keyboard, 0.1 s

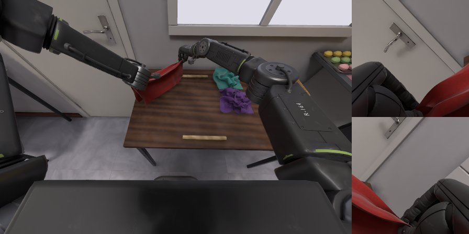R 28 398 625, -24 93 29, -62 -37 69, 0, tips 13 31 104, 17 42 105, 3 43 106, -11 38 102, -24 40 92. L -202 380 441, -24 92 29, 50 38 -78, 0, tips 12 -30 104, 14 -42 105, 3 -42 106, -11 -39 102, -23 -39 92. Base. Head 0 58. Camera 1333, 0 85 53, 100 0 0

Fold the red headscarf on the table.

-
